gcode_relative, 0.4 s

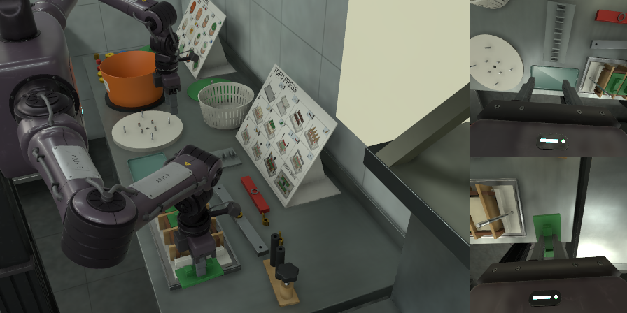R 306 -319 159, 0 0 -100, 6 -100 0, 15. L 410 281 231, 0 0 -100, -1 -100 0, 56. Base. Camera 123 -1076 1008, 28 77 -58, 94 -35 -2

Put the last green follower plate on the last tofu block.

T1 G91 G1 X10.0 Y57.0 Z59.6 A0.0 B0.1 C-1.4 S6.9
T2 G91 G1 X-0.3 Y-0.2 Z0.2
